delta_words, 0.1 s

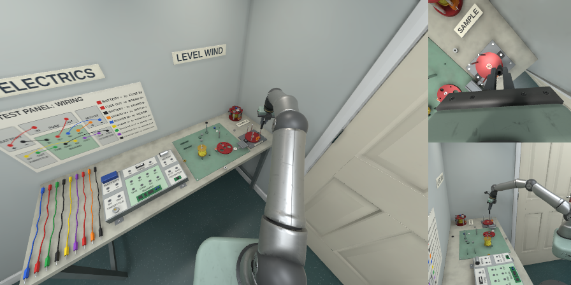R 323 571 751, 3 96 27, 100 0 -10, 13. Head 2 45. Camera 720, 0 71 70, 100 0 0

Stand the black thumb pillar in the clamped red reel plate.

R down 3 close 13
